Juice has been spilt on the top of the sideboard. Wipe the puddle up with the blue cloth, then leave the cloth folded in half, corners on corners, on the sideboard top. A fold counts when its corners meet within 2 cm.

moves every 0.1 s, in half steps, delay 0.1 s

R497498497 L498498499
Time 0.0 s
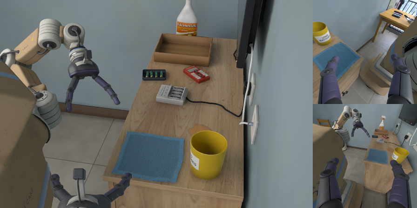C536 R466642379495533594600502505126t500426646i500574647e426612273 L453660468532553421414482453126t500575646i500426647e380657519

R497494497 L497494497
R497486497e505504491 L497486497e496486499
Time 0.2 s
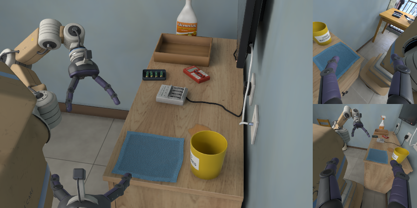C536 R466642379494533594600502505126t500426646i500574647e426612273 L453660468532553421414482453126t500575646i500426647e380657519

R497476500e509502486 L496476499e491470498
R496466499e509492489 L496466499e493460499
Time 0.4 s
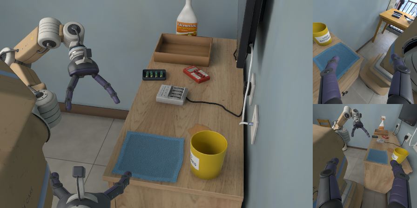C536 R466641379495533594600502505126t500426646i500574647e427613272 L453658468532553421414482453126t500575646i500426647e379656518

R497458497e506484489 L498458499e496456502
R497450497e506480492 L498450499e497452503
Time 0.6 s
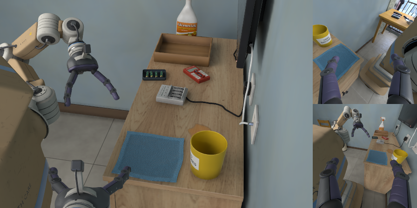C536 R466637379495533594600502505126t500426646i500574647e427612271 L453654468532553421414482453126t500575646i500426647e378652518

R498448499e504476495 L498446499e497452503
R498458499e503476497 L497456497e497460503
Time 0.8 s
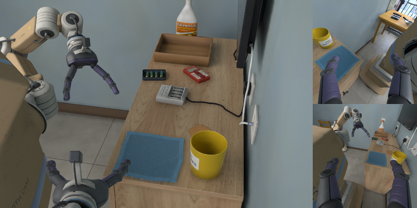C536 R466631379494533594600502505126t500426646i500574647e428610270 L453649468532553421414482453126t500575646i500426647e378647519

R497466497e503476497 L497466497e497466503
R496462499e503474497 L498462499e497462503
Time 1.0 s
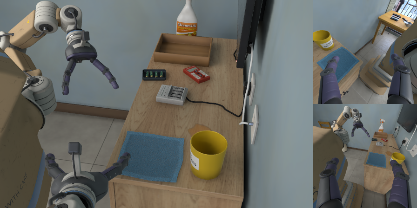C536 R466627379495533594600502505126t500426646i500574647e428607270 L453645468532553421414482453126t500575646i500426647e378642519

R498460499e504474498 L498460499e497460503
R498462499e504474498 L498462499e499462502
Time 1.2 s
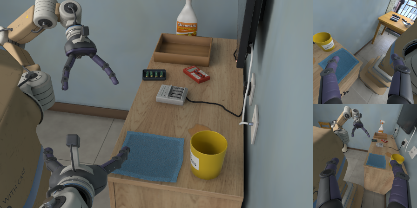C536 R466623379495533594600502505126t500426646i500574647e428604269 L453641468532553421414482453126t500575646i500426647e378638519

R497464497e503472497 L497464497e496464502
R497462497e503470497 L496460499e496460502
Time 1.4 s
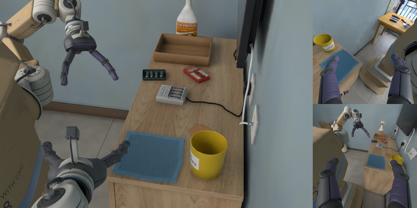C536 R466619379494533594600502505126t500426646i500574647e429602269 L453637468532553421414482453126t500575646i500426647e377634519

R497458497e504468498 L497458500e496456502
R498456499e503468500 L498456499e499454502
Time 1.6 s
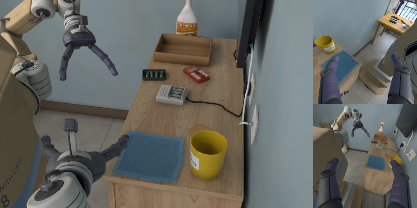C536 R466615379494533594600502505126t500426646i500574647e429598269 L453633468532553421414482453126t500575646i500426647e377629519

R498458499e503470500 L500458497e499458502
R498462499e503472500 L498460499e499462502
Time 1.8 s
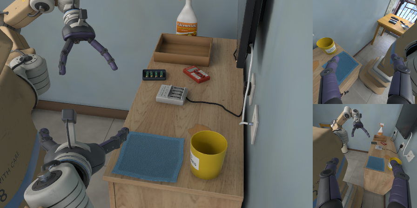C536 R466611379494533594600502505126t500426646i500574647e429595269 L453628468532553421414482453126t500575646i500426647e377624519

R497466497e503474500 L497464497e499464502
R497462497e504472498 L497460497e499462502
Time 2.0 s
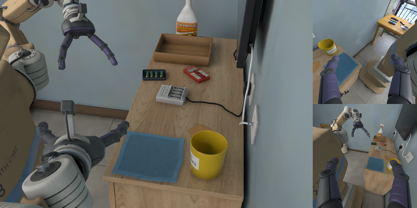C536 R466607379495533594600502505126t500426646i500574647e429592269 L453624468532553421414482453126t500575646i500426647e377620519

R497462497e504470498 L497462497e497460500
R498458499e503468500 L498458499e497456500
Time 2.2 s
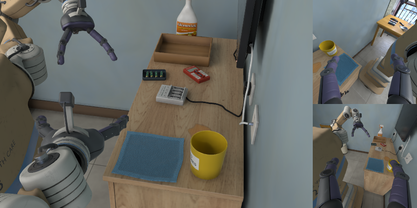C536 R466603379495533594600502505126t500426646i500574647e430589269 L453620468532553421414482453126t500575646i500426647e376616520

R498462499e503472500 L498462499e497460500
R496464499e504474498 L497464500e499464502
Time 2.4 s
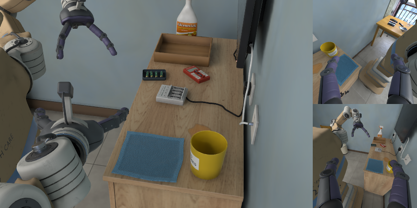C536 R466599379495533594600502505126t500426646i500574647e430586269 L453616468532553421414482453126t500575646i500426647e376611520

R497460497e506472499 L497460497e497460500
R497458497e506472499 L497458497e497456500
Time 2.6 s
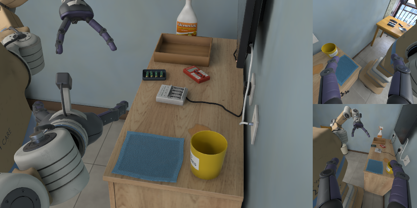C536 R466595379494533594600502505126t500426646i500574647e430583269 L453613468532553421414482453126t500575646i500426647e376607520

R498460499e506474499 L497460497e496454499
R498468499e507478498 L498466499e494458498
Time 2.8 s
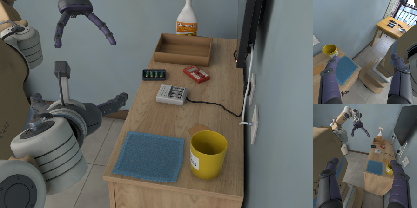C536 R466591379494533594600502505126t500426646i500574647e431580268 L453609468532553421414482453126t500575646i500426647e376602520

R497478497e507486498 L498476499e494464498
R497488497e507498498 L497488497e496480499
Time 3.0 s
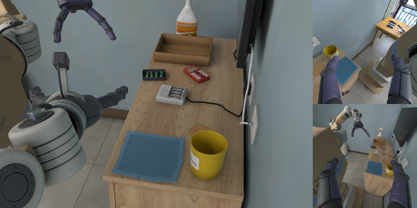C536 R466588379494533594600502505126t500426646i500574647e431577268 L453605468532553421414482453126t500575646i500426647e375598519

L497494497
hold
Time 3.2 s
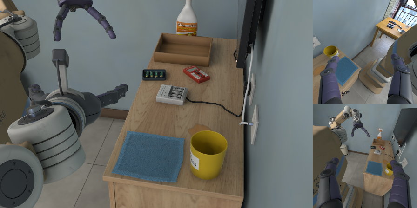C536 R466588379495533594600502505126t500426646i500574647e432577268 L453605468532553421414482453126t500575646i500426647e374595519

hold
hold
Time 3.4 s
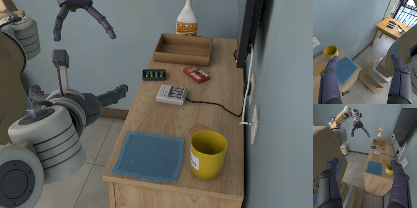C536 R466588379495533594600502505126t500426646i500574647e432577268 L453605468532553421414482453126t500575646i500426647e374595519

hold
L504498498499498502500
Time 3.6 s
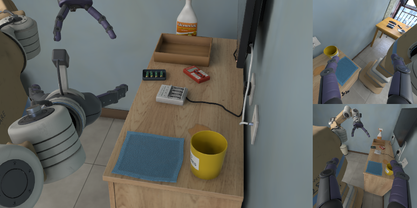C536 R466588379495533594600502505126t500426646i500574647e432577268 L453605468532553421414482453126t500575646i500426647e374595519

L518502500495496503500
L538510501491492505500
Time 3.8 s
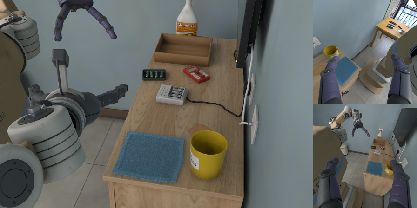C536 R466588379495533594600502505126t500426646i500574647e432577268 L455605468532552421414480452126t500575646i500426647e375595519

L560518500488488511500e551508529
L576530496486484517500e569514536
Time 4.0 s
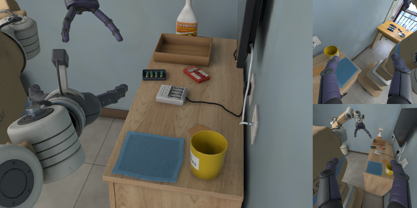C536 R466588379495533594600502505126t500426646i500574647e432577268 L460607468533550420416476450126t500575646i500426647e378595521

L593546491486480523500e587518539
L601562485487478528500e600516533
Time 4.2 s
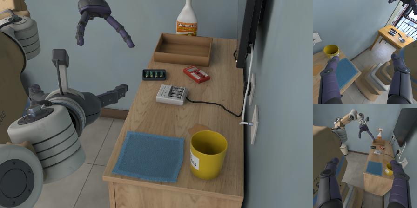C536 R466588379495533594600502505126t500426646i500574647e432577268 L469611467534548419422467447126t500575646i500426647e385597525

L607584475492476535500e616516529
L605606465499474538500e624516520
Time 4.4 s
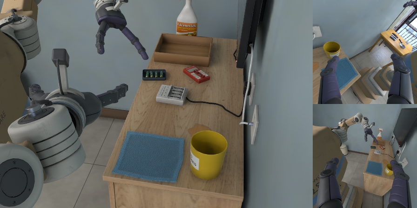C536 R466587379495533594600502505126t500426646i500574647e432577268 L481619465534549420430455444126t500575646i500426647e396598529

L595624457508472540500e630516507
L584644453518472541500e637514494
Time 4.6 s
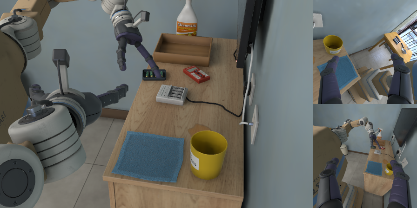C536 R467588379495533594600502505126t500426646i500574647e432577268 L492632461533554423443446438126t500575646i500426647e409600531

L564652457529472537500
L548656464538474532500
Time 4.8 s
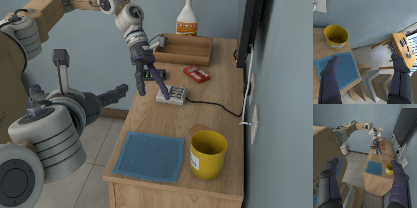C536 R467588379495533594600502505126t500426646i500574647e432577268 L500648457531565430457444429126t500575646i500426647e424602530

Re503500503 L532650477545478524500e624504457
L520634491548482517500e609496450
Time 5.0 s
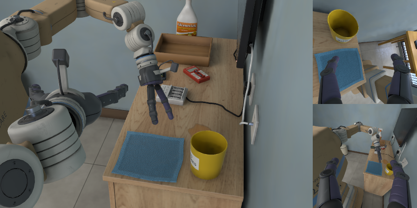C536 R467587379495533594600502505126t500426646i500574647e432577268 L505665453528577443470451418126t500574646i500426647e438603527

L516616506550486508500e601496444
L511598515548490501500e590500439
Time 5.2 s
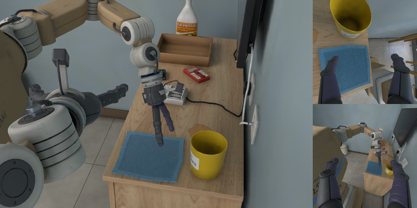C536 R466587379495533594600502505126t500426646i500574647e432577268 L507680454526588459477464409126t500574646i500426647e449603522

L510570519544492497500e573496446
L512548520536496494500e558496449
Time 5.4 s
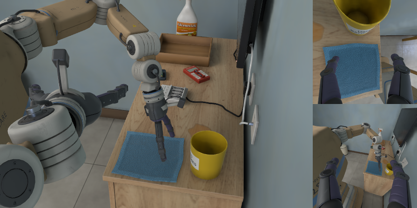C536 R467588379495533594600502505126t500426646i500574647e432577268 L508690456527593475480480404126t500574646i500426647e458603515

L512532517529498493500e546496457
L507518514521500494500e531496472
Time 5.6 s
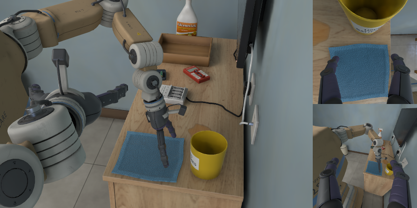C536 R466587379495533594600502505126t500426646i500574647e432577268 L510695459529595487480493402126t500575646i500426647e464602510

L502506507
hold
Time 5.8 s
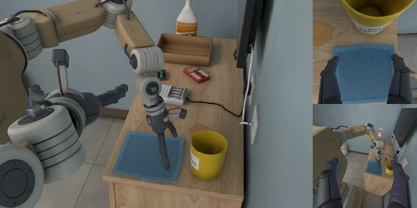C536 R466587379495533594600502505126t500426646i500574647e432577268 L511697460531595493480499402126t500575646i500426647e467602507

hold
hold
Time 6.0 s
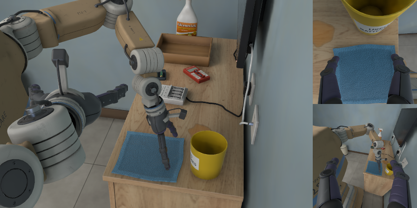C536 R466587379495533594600502505126t500426646i500574647e432577268 L511697460531595493480500402126t500575646i500426647e468602507

hold
hold
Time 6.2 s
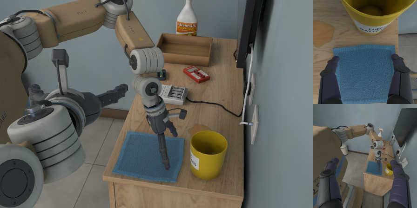C536 R466587379495533594600502505126t500426646i500574647e432577268 L511697460531595493480500402126t500575646i500426647e468602507

L497494497
hold
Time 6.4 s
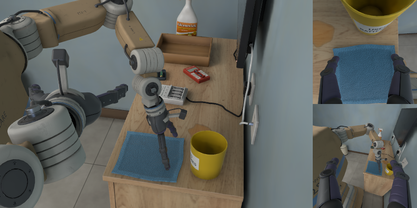C536 R466587379495533594600502505126t500426646i500574647e432577268 L511697460531595493480500402126t500575646i500426647e468602507

hold
hold
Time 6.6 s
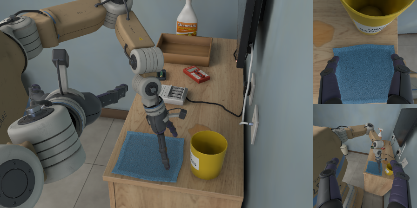C536 R466587379495533594600502505126t500426646i500574647e432577268 L511697460531595493480500402126t500575646i500426647e468602507

L497500500
L496504502501498498500
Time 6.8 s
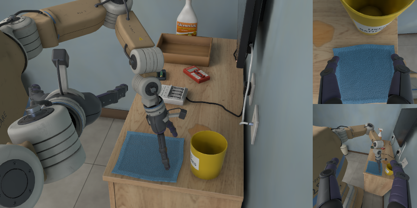C536 R466587379495533594600502505126t500426646i500574647e432577268 L511697460531595493480500402126t500575646i500426647e468602507

L496506502
L497506500
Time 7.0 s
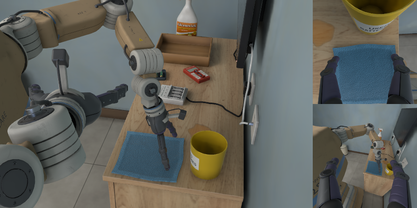C536 R466587379495533594600502505126t500426646i500574647e432577268 L511698460532595494481500402126t500575646i500426647e468602507

L499508502
L499508502
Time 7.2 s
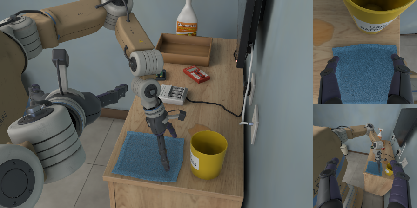C536 R466587379495533594600502505126t500426646i500574647e432577268 L511699460532595494481500402126t500575646i500426647e468603506

L496508502
L496506502
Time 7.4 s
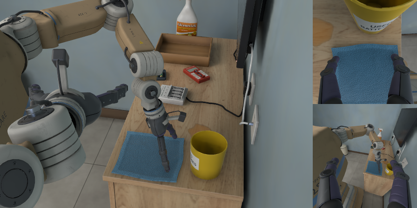C536 R466587379495533594600502505126t500426646i500574647e432577268 L511700461532595494481500402126t500575646i500426647e468603506

L497506500
L498508499
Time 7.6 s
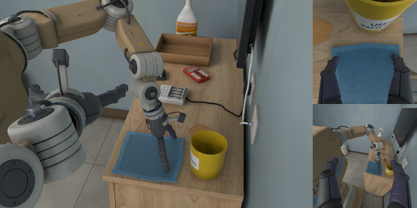C536 R466587379495533594600502505126t500426646i500574647e432577268 L511701461532595494481500402126t500575646i500426647e468604506

L498508499
L497508500
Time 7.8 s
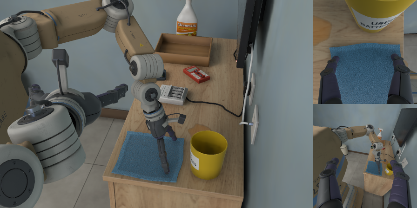C536 R466587379495533594600502505126t500426646i500574647e432577268 L511702461532595494481500402126t500575646i500426647e468604506

L497508500
L497508500
